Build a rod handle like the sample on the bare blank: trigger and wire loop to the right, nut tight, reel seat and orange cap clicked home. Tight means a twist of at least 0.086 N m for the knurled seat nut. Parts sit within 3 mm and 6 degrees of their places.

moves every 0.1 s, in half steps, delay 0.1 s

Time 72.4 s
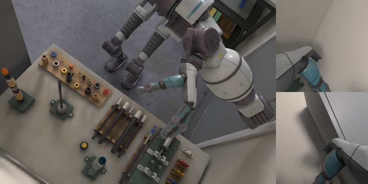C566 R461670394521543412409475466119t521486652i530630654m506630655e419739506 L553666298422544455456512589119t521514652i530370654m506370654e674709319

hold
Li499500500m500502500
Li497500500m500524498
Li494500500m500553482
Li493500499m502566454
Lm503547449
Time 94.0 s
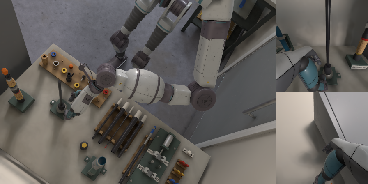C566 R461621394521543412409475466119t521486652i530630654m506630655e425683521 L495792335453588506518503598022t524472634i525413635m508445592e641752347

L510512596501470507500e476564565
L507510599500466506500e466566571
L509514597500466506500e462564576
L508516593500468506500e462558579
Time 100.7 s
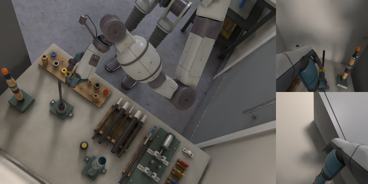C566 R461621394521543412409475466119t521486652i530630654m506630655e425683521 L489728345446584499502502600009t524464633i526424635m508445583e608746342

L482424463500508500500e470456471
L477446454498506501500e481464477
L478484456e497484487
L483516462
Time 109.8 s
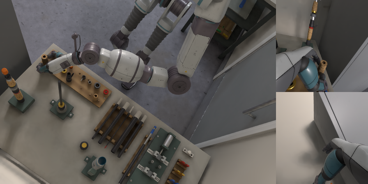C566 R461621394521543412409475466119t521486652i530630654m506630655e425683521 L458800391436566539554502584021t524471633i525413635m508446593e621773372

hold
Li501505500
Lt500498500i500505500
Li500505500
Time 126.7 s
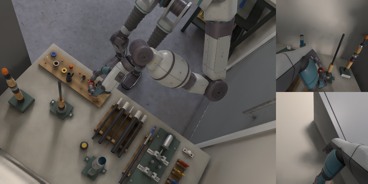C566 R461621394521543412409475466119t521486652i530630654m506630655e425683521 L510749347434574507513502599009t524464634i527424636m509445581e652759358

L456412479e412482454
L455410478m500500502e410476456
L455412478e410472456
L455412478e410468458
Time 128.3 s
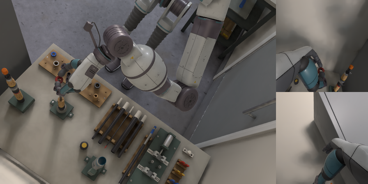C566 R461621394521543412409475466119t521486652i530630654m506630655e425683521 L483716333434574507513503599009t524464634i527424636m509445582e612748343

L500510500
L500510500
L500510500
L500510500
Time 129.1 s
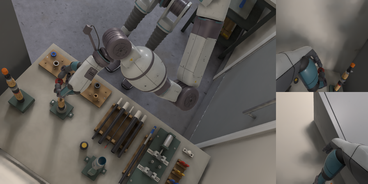C566 R461621394521543412409475466119t521486652i530630654m506630655e425683521 L483720333434574507513503599009t525464634i526424636m509445583e615749343

hold
L500502500
L500520500
L499540498
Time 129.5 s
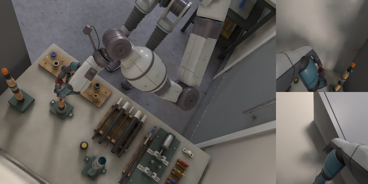C566 R461621394521543412409475466119t521486652i530630654m506630655e425683521 L483722333434575507513503599009t525464634i526424636m509445583e616750344

L499564498
L500582500e538528526
L500590500e543528529
L500590500e540528532
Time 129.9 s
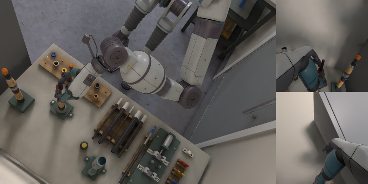C566 R461621394521543412409475466119t521486652i530630654m506630655e425683521 L483738333434575507513503599009t524464634i526424636m509445583e623756350

L500590500e537528531
L500592500e534526531
L500590500e530524529
L502584499e526522528
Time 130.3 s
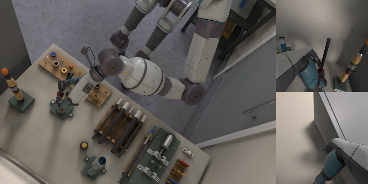C566 R461621394521543412409475466119t521486652i530630654m506630655e425683521 L483758333434575507514503599009t525464634i526424636m509445583e630761356

L502566499e519516523
L500544500
L500522500
hold
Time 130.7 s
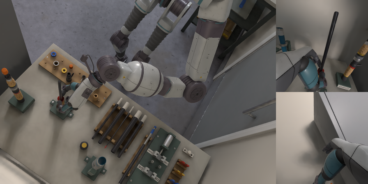C566 R461621394521543412409475466119t521486652i530630654m506630655e425683521 L483769333434574507513503599009t525464634i526425636m509445583e633764360

L500500500
hold
Lt500497499i501502499m500500501
Lt500499500i500501500
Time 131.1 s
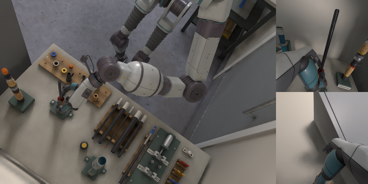C566 R461621394521543412409475466119t521486652i530630654m506630655e425683521 L483769333434574507513503599009t525464634i527424636m509445583e633764360

Lt500501500i500499500m500500499
Lm500500499
Lt500502500i500498500
Lt500503500i499496500m500500503
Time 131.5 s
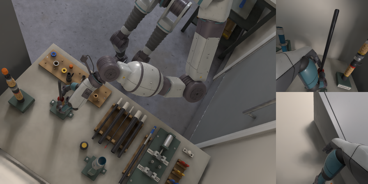C566 R461621394521543412409475466119t521486652i530630654m506630655e425683521 L483769333434575507513503599011t525465634i527423636m509445583e633764360

Lt500505500i499493500m500501506
Lt500505500i499492500m500500507
Lt499503500m500500506
Lt499500500m500500504
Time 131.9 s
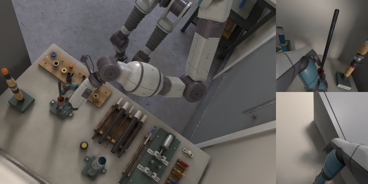C566 R461621394521543412409475466119t521486652i530630654m506630655e425683521 L483769333434574507513503599020t525470634i525415636m509445590e633764360

hold
hold
L503500500i500500499m500500501
L521494498
L543490498
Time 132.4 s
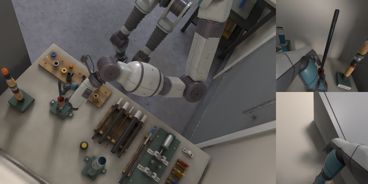C566 R461621394521543412409475466119t521486652i530630654m506630655e425683521 L485768333434575507513503599019t524469634i525414635m509446593e635764360

L556496513501506502500e564486495
L556508532501512504500e577486501
L537532556501518504500e570496514
L511552575502524506500e549504524
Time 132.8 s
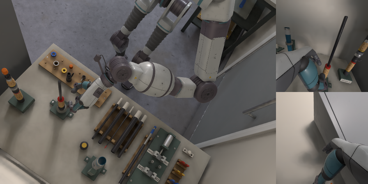C566 R462621394521543412409475466119t521486652i530630654m506630655e425683521 L496771340433573513521503598019t524469634i525414635m509446593e649762361

L497558584501526507500e539508527
L496560585502526509500e533508524
L499560582504524507500e529506522
L501560575505522506500
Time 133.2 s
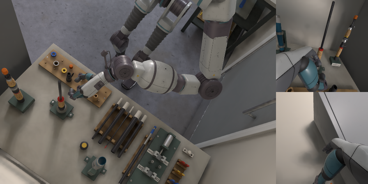C566 R461621394521543412409475466119t521486652i530630654m506630655e425683521 L495783359433569526539503592019t524469634i525414635m509446593e656764367

L500554550504516505500
L501548526501510502500
L498530510
L500516503
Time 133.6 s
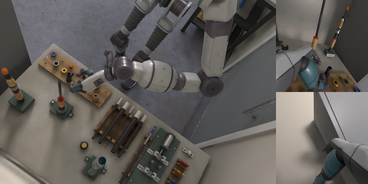C566 R461621394521543412409475466119t521486652i530630654m506630655e425683521 L495793367434568533546503589019t524469634i525414635m509446593e659765370

L500504500
hold
hold
hold
L490506506t500498499i500501500
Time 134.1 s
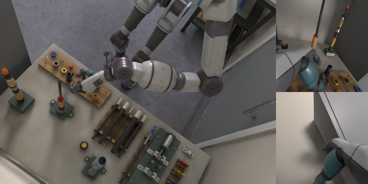C566 R461621394521543412409475466119t521486652i530630654m506630655e425683521 L495793367434568533546503589019t524469634i525414635m509446593e659765370

L481510511
L478512514t501496499i501503499m500500497
L478510514t500501500i500500501m500500501
L478506514t500499500i500502500m500500499e478510505
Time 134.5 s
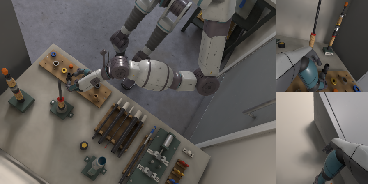C566 R461621394521543412409475466119t521486652i530630654m506630655e425683521 L492796369434568533546502589015t524467633i526416634m509445591e655767372

L479504510t500501501i500500501m500500502
L488502505t500499500i500501500m500500501
Lt500501500m500500501
hold
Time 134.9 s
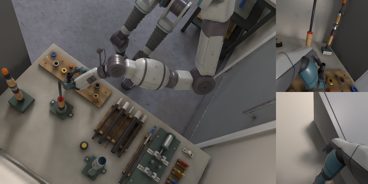C566 R461621394521543412409475466119t521486652i530630654m506630655e425683521 L488796371434568533546503589016t524467633i526417635m509446593e651769373

hold
Lt500497500i500503500
Lt500495500i500505500
Li501505500
Li501505500
Li501505500
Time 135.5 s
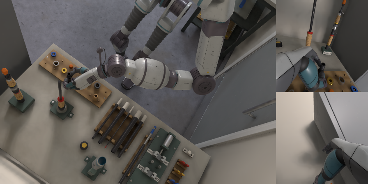C566 R461621394521543412409475466119t521486652i530630654m506630655e425683521 L488796371434568533546503589009t524463633i526422635m509446593e651769373

Lt500498500i500505500
Lt500498500i500505500
Lt500500499i500501499
Lt501497498i501504497m500500497
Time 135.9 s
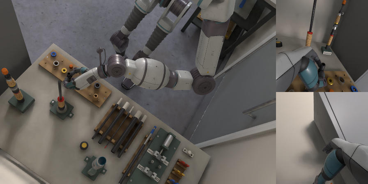C566 R461621394521543412409475466119t521486652i530630654m506630655e425683521 L488796371434568533546503589007t524463634i527426636m509446593e651769373

Lt501493497i502507496m500501496
Lt501491497i502508496m500501496
Lt501490496i502510496m500500496
Lt501489496i501510496m500500496
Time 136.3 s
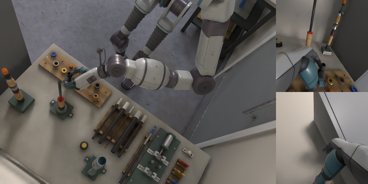C566 R461621394521543412409475466119t521486652i530630654m506630655e425683521 L488796371434568533546503589006t524463633i527426635m509446589e651769373

Lm500500496
Li501511495m500500496
L500494500t501489495m500500496
L500482500m500500496
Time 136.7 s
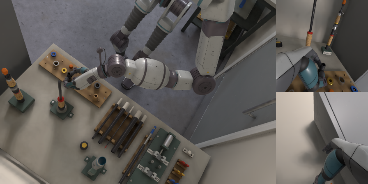C566 R461621394521543412409475466119t521486652i530630654m506630655e425683521 L488796371434568533546502589006t524463634i527426636m509446584e651769373

L499464498m500500497
L500446494500498500500
L499428490500494500500i502511494m500499498e490492479
L499414483500490500500e482492479
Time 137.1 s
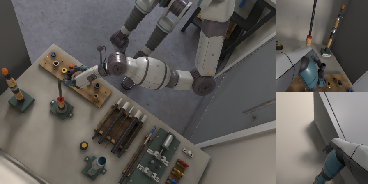C566 R461621394521543412409475466119t521486652i530630654m506630655e425683521 L488787370433568532545503589006t524463633i527426636m509446580e650768370

L498406476500488500500e475492479
L498406476500488500500e469492479
L498406476500488500500e464494476
L498404476500488500500e458494475
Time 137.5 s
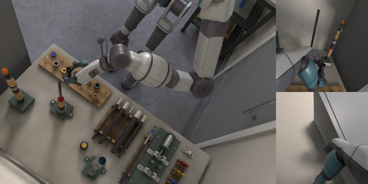C566 R461621394521543412409475466119t521486652i530630654m506630655e425683521 L487766365431567526537503593007t524463633i527426636m509445579e644766366

L496404474500486500500e452490475
L498404476500486500500e447486471
L498406476500488500500e443486473
L498406476499488498500e439484471
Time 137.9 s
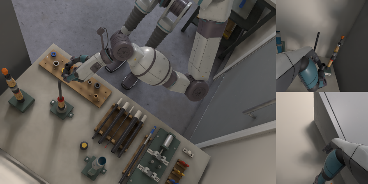C566 R461621394521543412409475466119t521486652i530630654m506630655e425683521 L487745359428567519527502596007t524463633i527426636m509445579e633764360

L496404477499486498500e433478467
L496404477500486500500e430474467
L496406477500488500500e428470467
L498406476500488500500e426464465
